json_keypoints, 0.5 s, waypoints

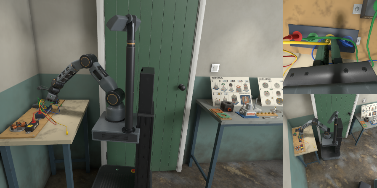R 614 -54 80, 45 20 -87, 42 -91 0, 10. Base. Camera -180 1186 631, 4 -95 -32, -100 -6 5
{"arm": {"points": [559.6, -78.8, 184.0, 607.2, -40.5, 79.7, 619.9, -68.1, 79.7]}, "base": [0.0, 0.0, 0.000]}

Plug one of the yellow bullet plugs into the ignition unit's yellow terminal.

{"arm": {"points": [560.5, -77.9, 167.6, 609.9, -44.3, 63.1, 618.2, -62.5, 63.1]}, "base": [0.1, 0.0, 0.000]}
